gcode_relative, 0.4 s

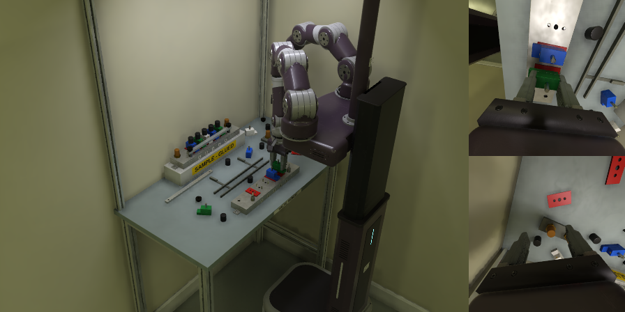R 467 -293 95, -1 0 -100, -58 82 1, 72. L 255 16 75, 1 -1 -100, 100 0 1, 41. Base. Camera -790 1575 1382, 53 -64 -56, -77 -64 0

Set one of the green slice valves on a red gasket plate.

T1 G91 G1 X0.0 Y0.0 Z0.0 A0.0 B0.0 C0.0 S73.0
T2 G91 G1 X1.3 Y-0.3 Z-4.5 A0.0 B0.0 C0.0 S31.1
